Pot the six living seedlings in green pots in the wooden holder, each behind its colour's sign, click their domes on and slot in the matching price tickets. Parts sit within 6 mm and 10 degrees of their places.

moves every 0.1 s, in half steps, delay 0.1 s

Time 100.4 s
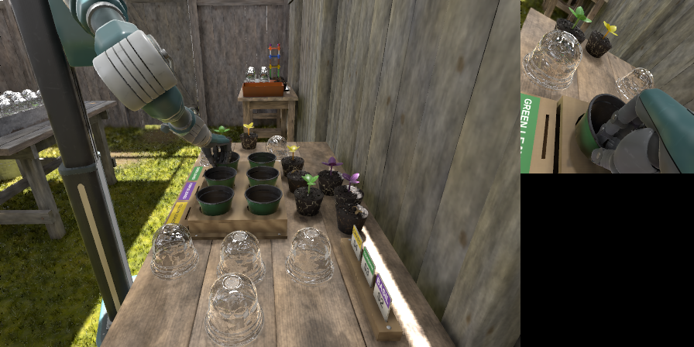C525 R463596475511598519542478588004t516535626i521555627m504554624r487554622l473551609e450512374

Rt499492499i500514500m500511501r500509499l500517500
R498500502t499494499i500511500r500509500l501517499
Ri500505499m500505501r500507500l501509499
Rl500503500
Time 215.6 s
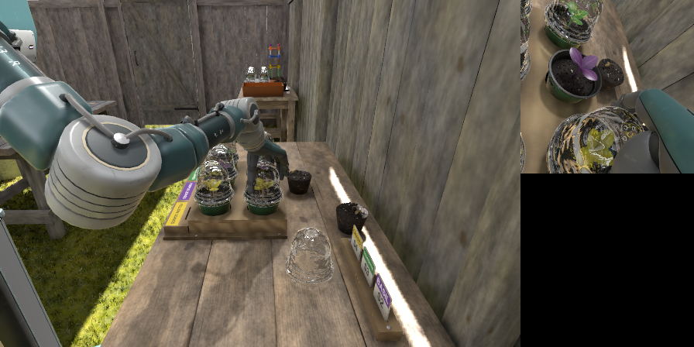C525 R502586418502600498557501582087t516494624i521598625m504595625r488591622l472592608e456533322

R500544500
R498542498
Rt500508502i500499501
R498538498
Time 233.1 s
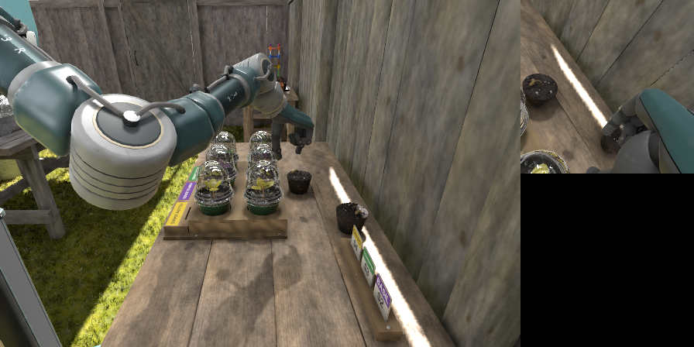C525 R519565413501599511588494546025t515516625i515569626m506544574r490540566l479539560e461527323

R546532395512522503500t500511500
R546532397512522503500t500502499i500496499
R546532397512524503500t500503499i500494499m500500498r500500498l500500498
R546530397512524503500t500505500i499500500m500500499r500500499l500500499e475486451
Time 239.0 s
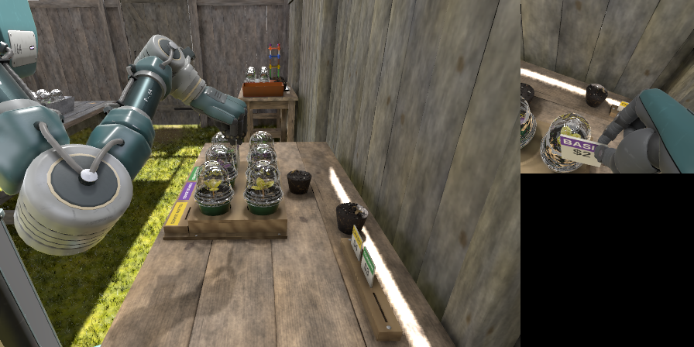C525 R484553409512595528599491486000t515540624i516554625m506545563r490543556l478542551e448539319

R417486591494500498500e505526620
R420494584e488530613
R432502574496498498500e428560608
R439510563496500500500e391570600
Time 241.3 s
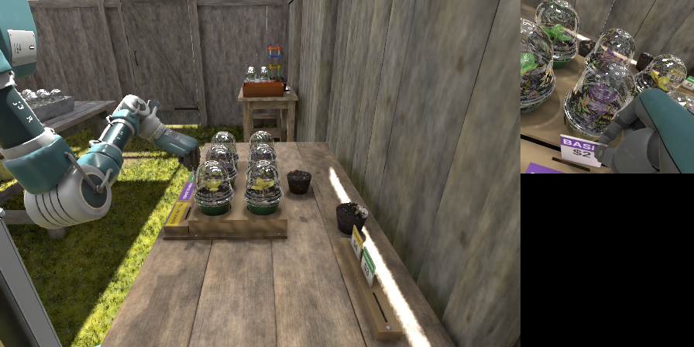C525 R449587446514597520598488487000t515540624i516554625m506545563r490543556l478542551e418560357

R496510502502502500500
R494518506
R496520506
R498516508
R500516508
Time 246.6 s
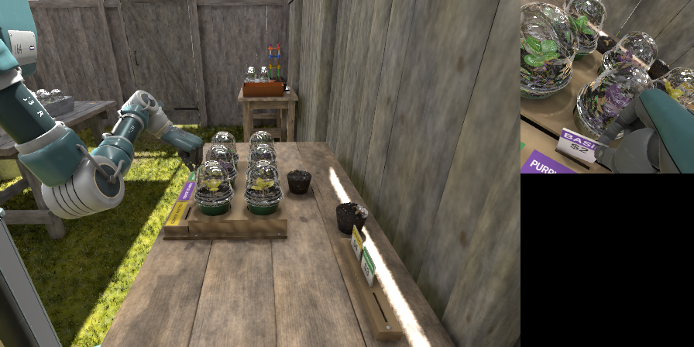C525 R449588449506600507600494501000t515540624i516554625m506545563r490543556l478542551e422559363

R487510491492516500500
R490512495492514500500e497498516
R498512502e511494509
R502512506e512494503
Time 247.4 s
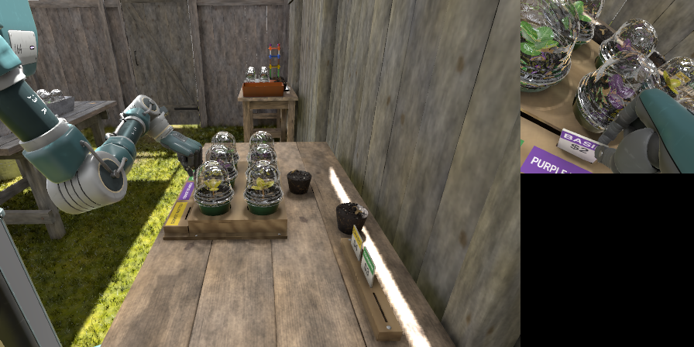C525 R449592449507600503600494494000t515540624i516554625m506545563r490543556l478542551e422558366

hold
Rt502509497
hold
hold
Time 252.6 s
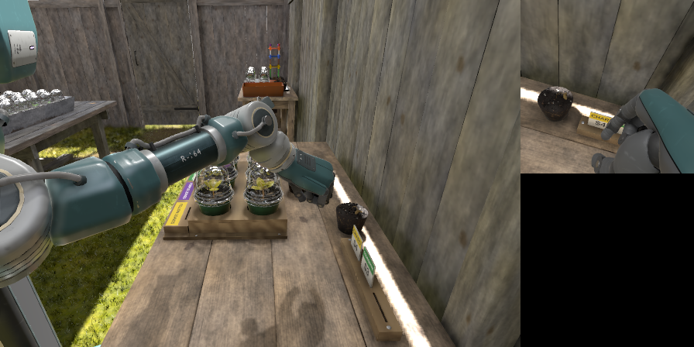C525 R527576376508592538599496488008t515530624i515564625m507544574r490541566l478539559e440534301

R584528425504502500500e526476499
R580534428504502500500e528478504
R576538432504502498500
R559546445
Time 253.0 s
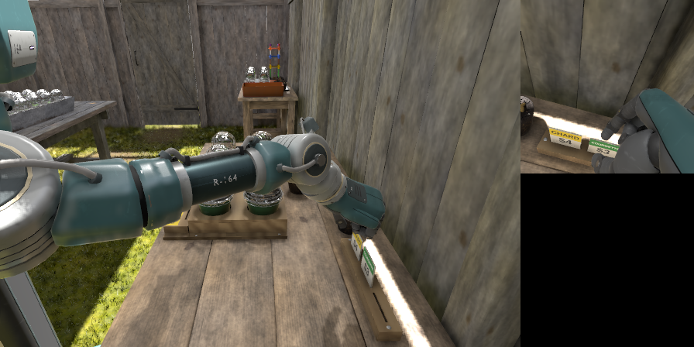C525 R545583361508591541599497487008t515530624i515564625m507544574r490541566l478539559e445530300

R538550464502502498500
R517542483
R504524496
hold
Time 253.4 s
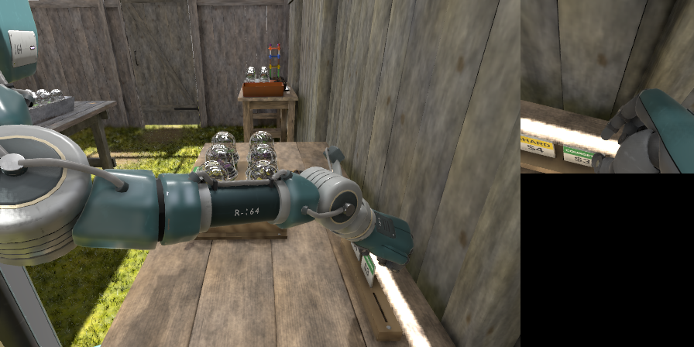C525 R552592355508590542599497487008t515530624i515564625m507544574r490541566l478539559e448530305

hold
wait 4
R494496502
hold
hold
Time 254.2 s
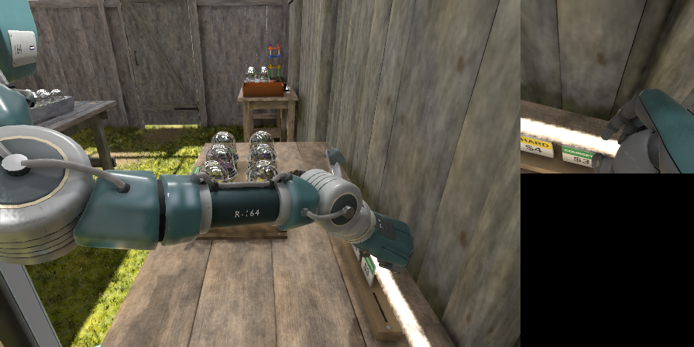C525 R552592355509590542599497487008t515530624i515564625m507544574r490541566l478539559e448530305

hold
R502516502
R504534502t500503500i500498500
R504542502t500505500i500496500
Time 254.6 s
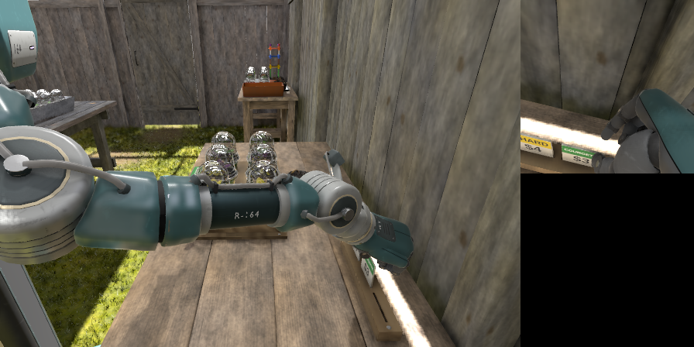C525 R552594355509591542599497487008t515530624i515564625m507544574r490541566l478539559e449531306

R500534500t500505500i500495500
R496520500t500505500i500495500
Rt500505500i500495500
Rt500505500i501495500
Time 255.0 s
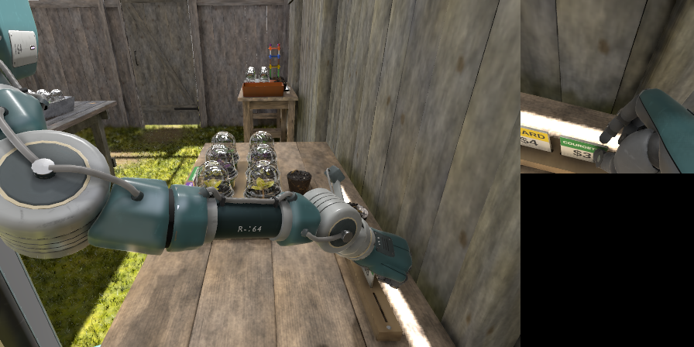C525 R553600355508590542599497487000t515537624i516558626m507544574r490541566l478539559e450533310

Rt500505500i501495500
Ri501495500
Rt501504498i501495498r500500499
Rt501508496i501491496m500500497r500500497l501500497
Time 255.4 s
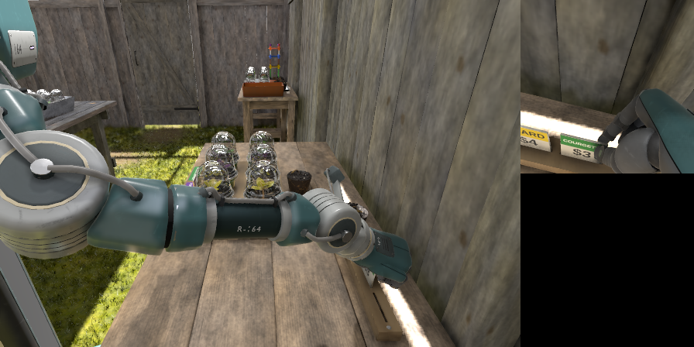C525 R553600355509590542599497487000t515540625i516555626m506544574r490541566l478539559e449533310

hold
Rt501510497i501492497m500500497r500500497
R496480502m500500497r500500497l501501498
R496446502m500500497l501501498
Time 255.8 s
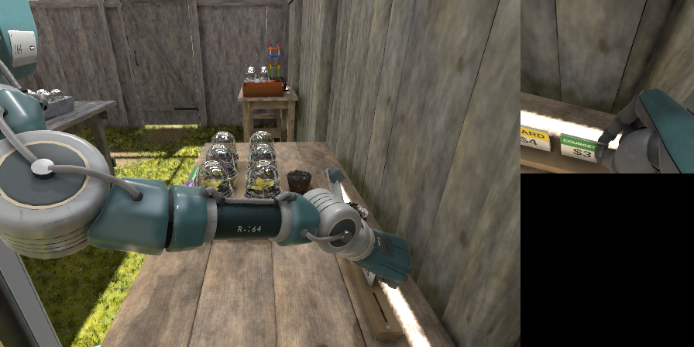C525 R553600355508591542599497487000t515540624i516554625m507544571r490541563l479539556e450533310

R492410504m500500497r500500497l500500498
R489390511m500500497l500500498
R481384521i502491497m500500497r500501497l500500498
R474386531498498500500e502464468
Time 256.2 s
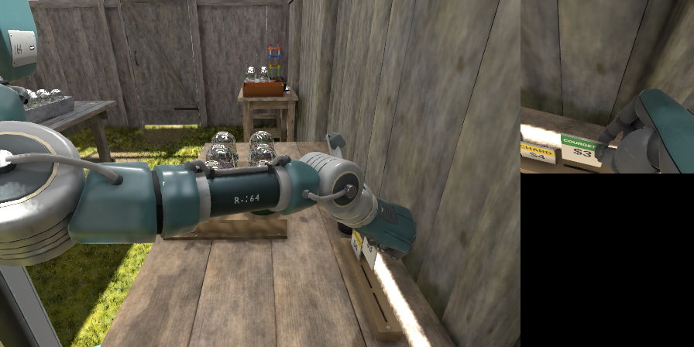C525 R552583355509591541599496486000t515541624i516554625m507544567r490540560l479540554e448529303

R462394544m500500497r500501497l500501498e503468474
R451404555496498500500e503478482
R440422567e504492494
R432436578496500500500m500501499r500501499l500501499e504500504
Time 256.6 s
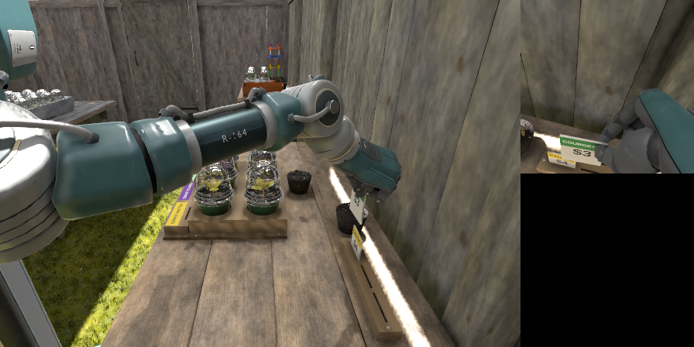C525 R545562364509591540599496487000t515541624i517554626m507544563r490542557l478541551e448523298

R429452586496500500500
R425468590496500500500
R423480592496498500500
R421488592496498500500
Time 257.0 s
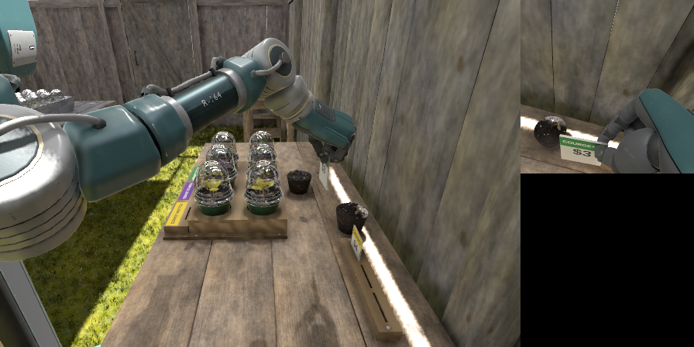C525 R531553381510592537599495486000t515541624i517554626m507545563r490542556l478542551e449525301

R421492592496500500500
R421496592494500500500e513530557
R421494592e515528563
R421494592494500498500e514528571
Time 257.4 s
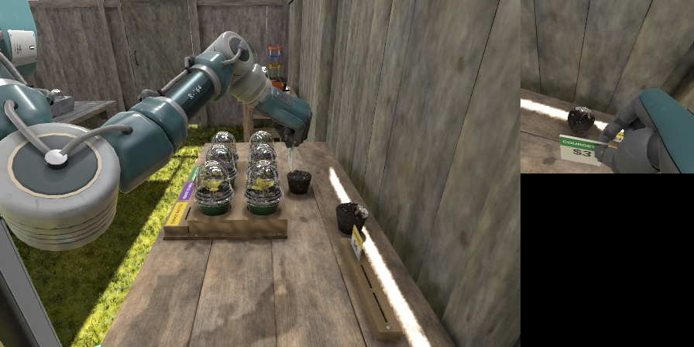C525 R515552399510594534599494487000t515541624i517554626m507545563r490542556l478542551e452532311

R421494592e512530579
R421494592496500500500
R423494592494500500500
R423494592
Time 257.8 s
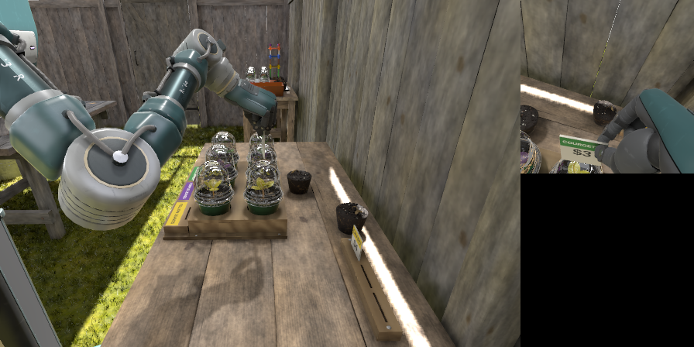C525 R500550417511594531599493486000t515541624i517554626m507545563r490542556l478542551e454537327

R423496592494500498500e501514598
R421496592e499508598
R421494592494498500500t502508498r499501500
R421494592
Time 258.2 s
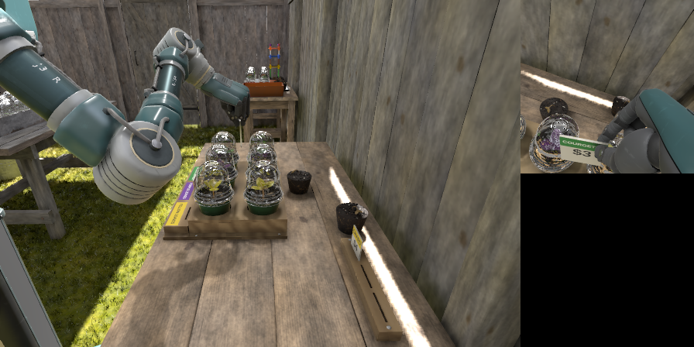C525 R485549436512595528599491487000t515541624i517554626m507545563r490542556l478542551e454541347

R423496592496500500500
R423500592496500498500e478494603
R423506592494500498500e485482597
R423518590494500500500e497466590
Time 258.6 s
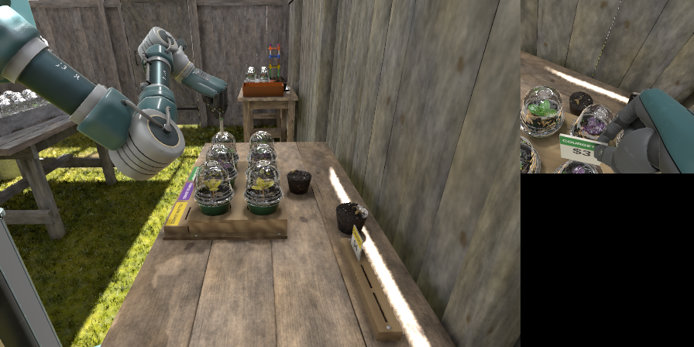C525 R469549454513596525599490487000t516541625i517554626m507545563r489543556l478542551e450541368

R425536586496500500500e502458580
R430552580496500500500e502456572
R438572568496500500500e495462562
R449588555e485478549
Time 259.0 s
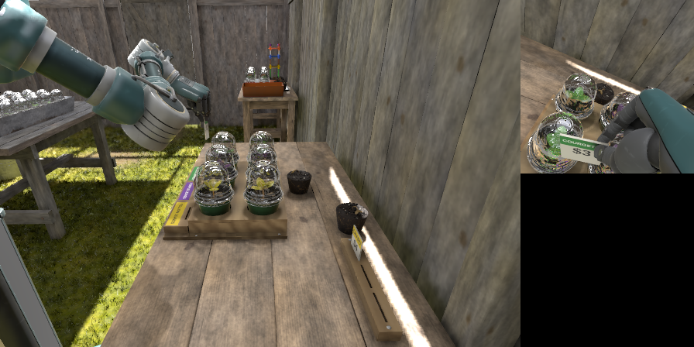C525 R455557471514597521599489487000t516541625i517554626m507545563r489543556l478542551e450534385

R464600540498500500500e472504530
R475604525
R485598513
R490584505
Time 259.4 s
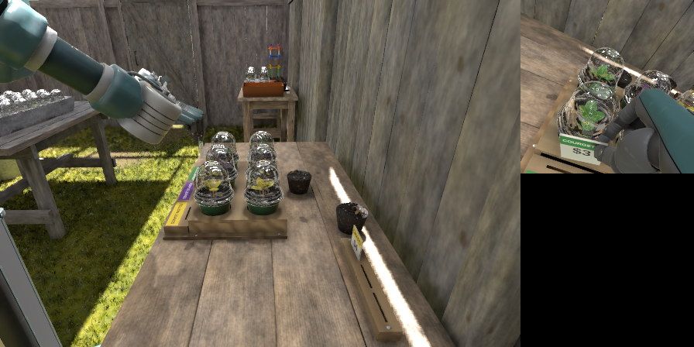C525 R449577479514597520598488487000t516541625i517554626m507545563r489543556l478542551e444533393

R496556500
R498526498t502509497
hold
hold
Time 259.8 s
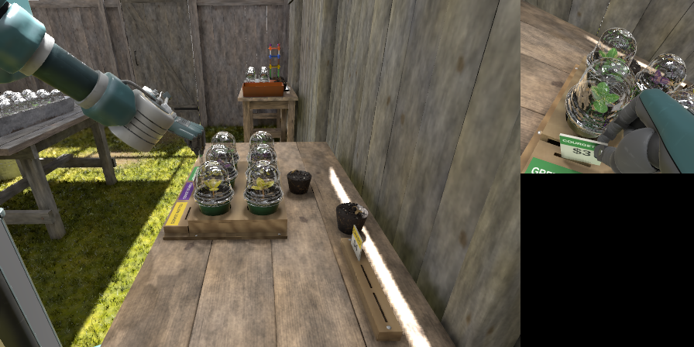C525 R448587479514597520599488488000t516541625i517554626m507545563r489543556l478542551e440537392

R498500500
hold
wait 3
R500498498
R500498496
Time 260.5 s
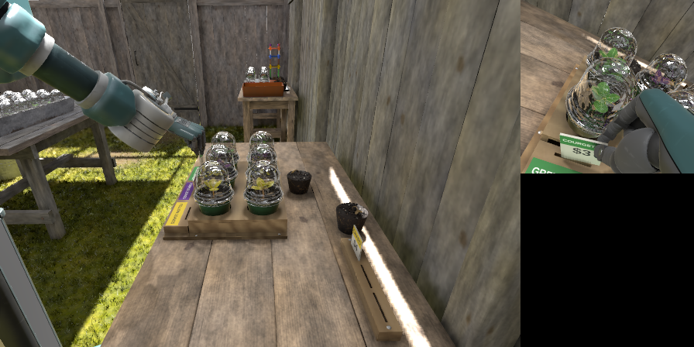C525 R448587479514597520599488488000t516541625i517554626m507545563r489543556l478542551e440537392

hold
hold
hold
R500510502500504502500
R502520506500506502500
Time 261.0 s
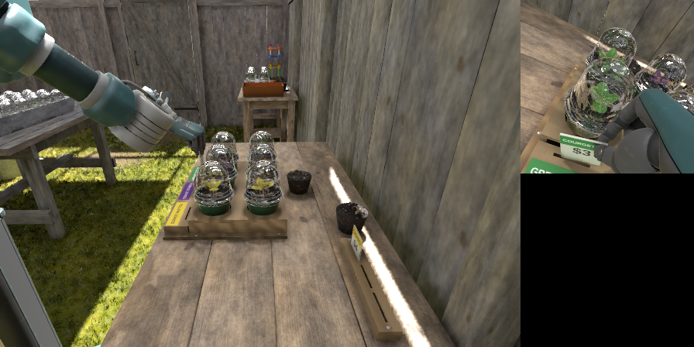C525 R448587479514597520599488488000t516541625i517554626m507545563r489543556l478542551e440537392

R502522508500506500500
R502516506
R502512504
R500510504
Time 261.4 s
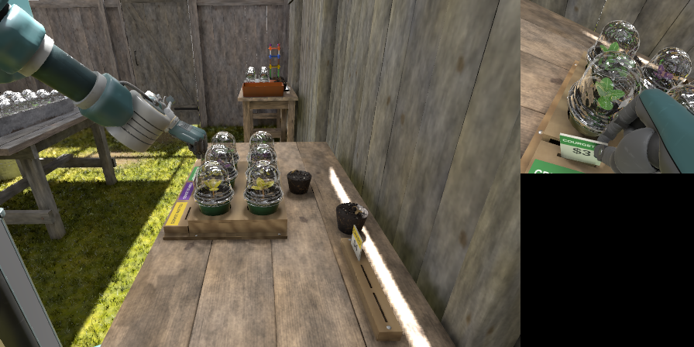C525 R449591480514597520598489484000t516541625i517554626m507545563r489543556l478542551e437538394

R500510506
R498508506
hold
R498502500
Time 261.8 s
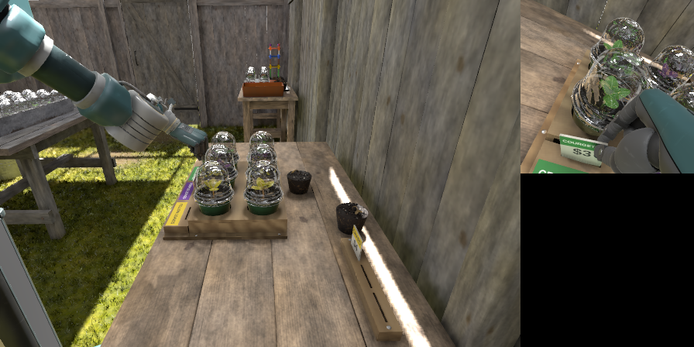C525 R449593481514597520598489484000t516541625i517554626m507545563r489543556l478542551e436538395

hold
hold
hold
R499502490516500499500
R499506482530500500500
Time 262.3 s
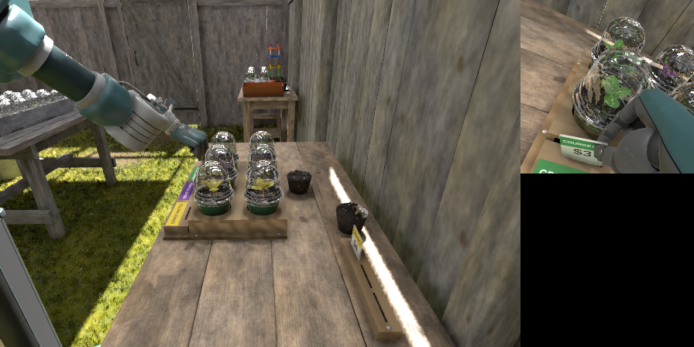C525 R449593481514597520598489484000t516541625i517554626m507545563r489543556l478542551e436538395

R501510474536500500500
R499510478532498500500
R499514482522498499500
R497518488514500499500
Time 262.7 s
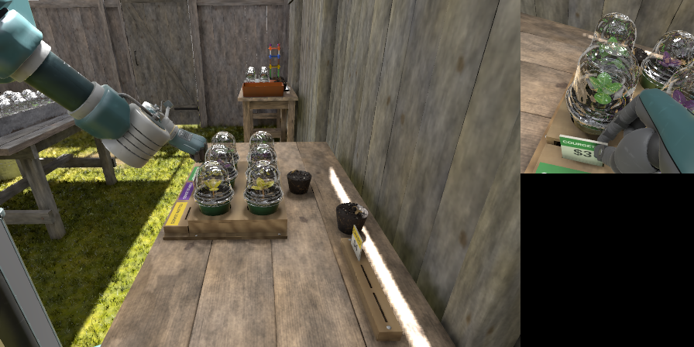C525 R450594479514591540598492483000t516541625i517554626m507545563r489543556l478542551e439543384

R498512494506500500500
hold
hold
hold
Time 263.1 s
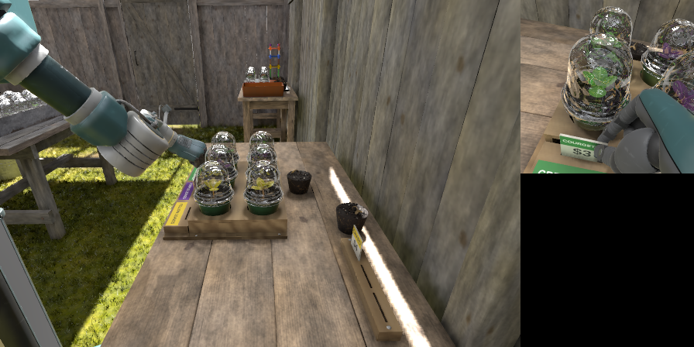C525 R450597477514588545598493483000t516541625i517554626m507545563r489543556l478542551e439545380

hold
R498506500496500500500t502507498i500493498
R498514500494500500500t501502499i500498499
R498512500t500499500i501500500e499496510
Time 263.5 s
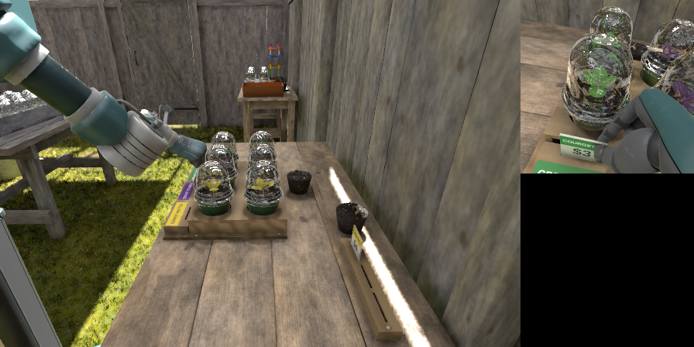C525 R450597477514588545598493483000t516541625i517554626m507545563r489543556l478542551e439545380

Rt500499500i501501500
R500504498498500500500t500498500i500502500
Rt499498500i499503500
Rt499493500i499506500m500499502r500499501l500499501
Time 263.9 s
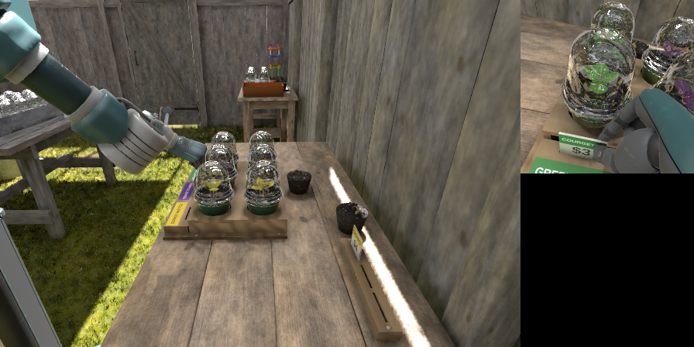C525 R450599477514589543598493483000t516539625i517556626m507545563r489543556l478542551e439544381

Rt499494500i499505500m500498504r500500503
Ri499502500m500497505r500498505l501498505
Rt500499500m500500506r500499503l501499503
Rm500500505r501497504l501499506
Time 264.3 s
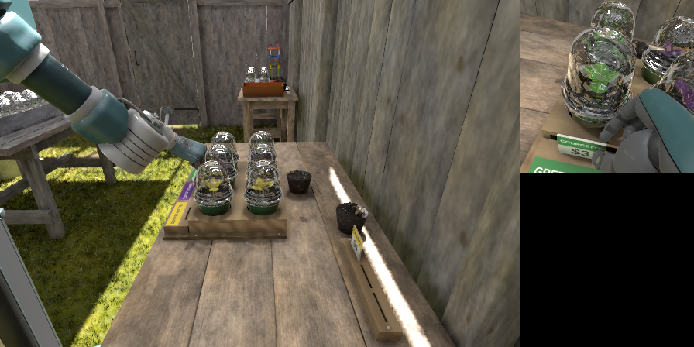C525 R450599477514590542598493483004t515533625i516561626m507543567r490542559l478540553e439544381

R498480500t500498500i499503500r501498504
R500446500m500500502l500499504
R506412494m500500502r500500502e532480496
R513392485t500499500m500500502l500500501e542474492
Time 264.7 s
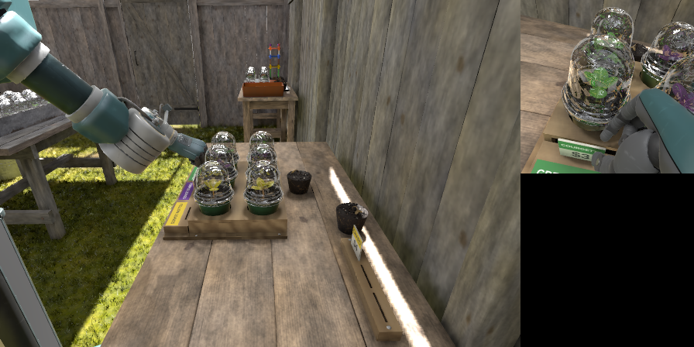C525 R450594477514590542598493483007t515531625i515563626m507543572r491539564l479539559e440544381

R525392473m499501502r500501501e549472479
R540400458e552472465
R555416441e555474447
R568434430e556474429
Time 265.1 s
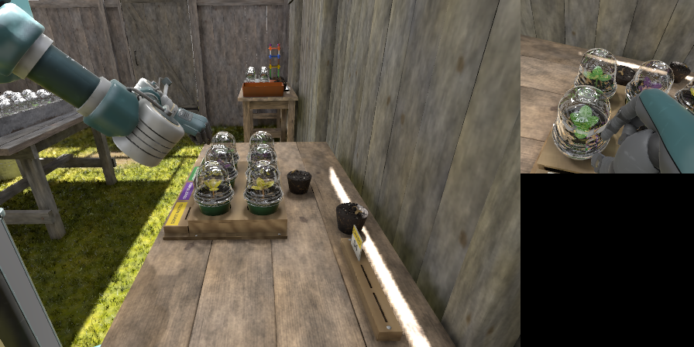C525 R455574472514590542598493483008t515530625i515564626m506544574r491540565l478539560e449539377

R576456422e551478415
R580472418500498500500e545478405
R580486416e537478400
R580494416e529476398
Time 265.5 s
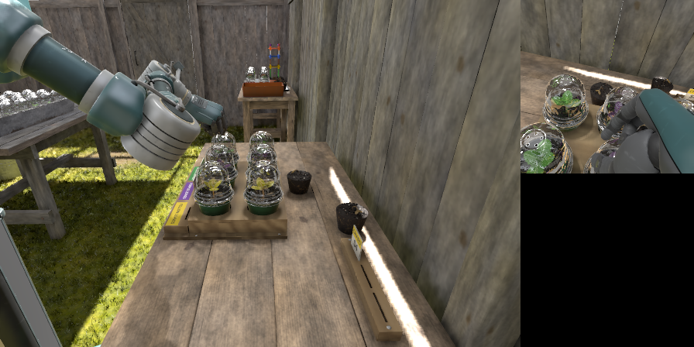C525 R470564457513590542598493484008t515530625i515564626m506544574r491540566l478539560e460534361

R582500415e521476399
R582502415e515472401
R582504417498500502500
R582504417
